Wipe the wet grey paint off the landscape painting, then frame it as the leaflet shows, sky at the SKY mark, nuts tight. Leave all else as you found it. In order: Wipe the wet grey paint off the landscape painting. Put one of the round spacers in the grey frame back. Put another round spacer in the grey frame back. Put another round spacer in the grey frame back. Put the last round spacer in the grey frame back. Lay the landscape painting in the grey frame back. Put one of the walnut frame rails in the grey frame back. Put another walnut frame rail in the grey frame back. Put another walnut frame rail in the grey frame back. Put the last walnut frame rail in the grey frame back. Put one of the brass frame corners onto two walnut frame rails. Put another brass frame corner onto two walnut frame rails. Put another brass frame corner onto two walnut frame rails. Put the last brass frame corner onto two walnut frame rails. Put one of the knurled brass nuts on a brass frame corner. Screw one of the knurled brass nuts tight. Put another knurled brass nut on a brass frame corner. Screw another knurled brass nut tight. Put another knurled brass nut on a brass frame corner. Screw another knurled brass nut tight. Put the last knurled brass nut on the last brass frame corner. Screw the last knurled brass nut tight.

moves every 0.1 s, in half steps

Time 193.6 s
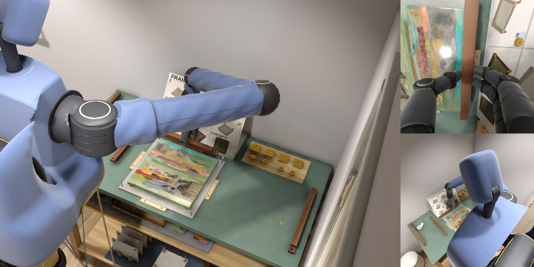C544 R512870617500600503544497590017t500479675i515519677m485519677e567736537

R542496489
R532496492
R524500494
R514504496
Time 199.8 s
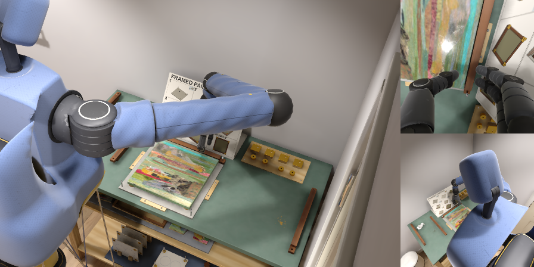C544 R531866604498600501527499596036t500470677i515528678m485529678e575732519

R578488413493464502500e523480417
R565492425494468500500e517484434
R547492445496478501500
R533496461496484499500
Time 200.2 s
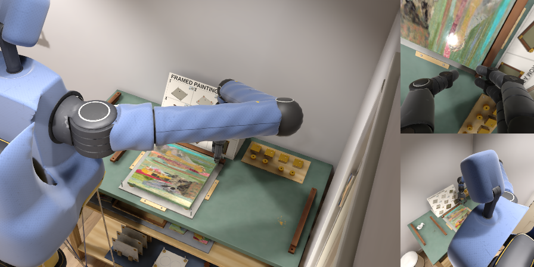C544 R544865590497600498507502600035t500470677i515528678m485528678e579727504

R528496468496486499500
R536498458496482499500
R551498440494476498500
R559498430494472498500e507490443
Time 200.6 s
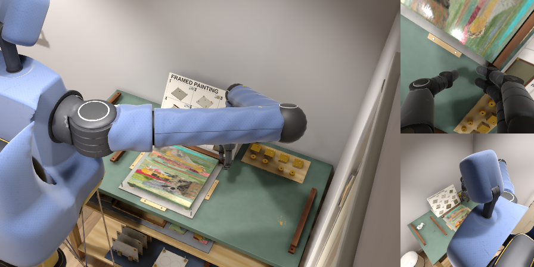C544 R554865580499600495492505600035t500470677i515528678m485528678e580727496

R554496437496474499500e505490449
R543496452496478499500e503494461
R529498466496486499500e502500477
R527498467496486499500e502494477
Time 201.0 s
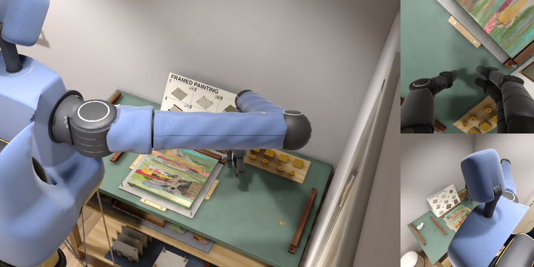C544 R563865571500600493478507597035t500470677i515528678m485528678e582725487

R538496454496480499500
R552496438496474499500
R559496430497472497500
R553498436495476496500
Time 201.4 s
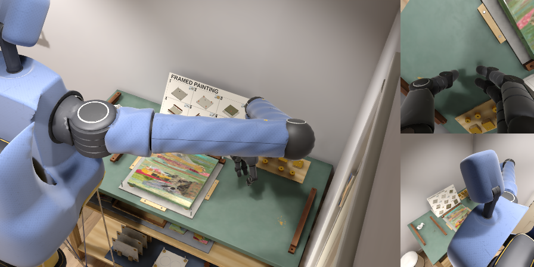C544 R575865558503600491461510592035t500470677i515528678m485528678e582724476

R536498453497482497500
R527498465496484499500
R532496463496484499500e499496474
R543496452497480497500e498496465
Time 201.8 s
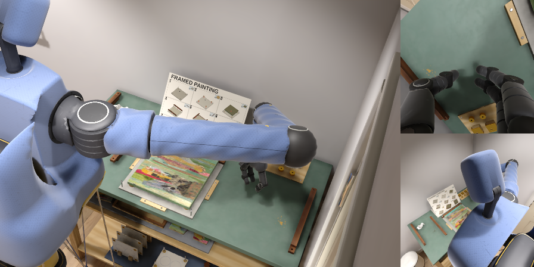C544 R582865550505599489450512586035t500470677i515528678m485528678e582723469

R554496437498474495500e495496447
R554498432497474497500
R543496445497478497500
R528496463497484497500
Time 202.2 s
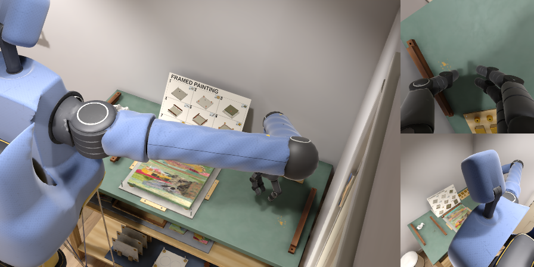C544 R593865538509599488436515575035t500470677i515528678m485528678e581723457

R519496477499490497500
R521496476499490497500e494514475
R533498461497484497500
R546500442497476497500
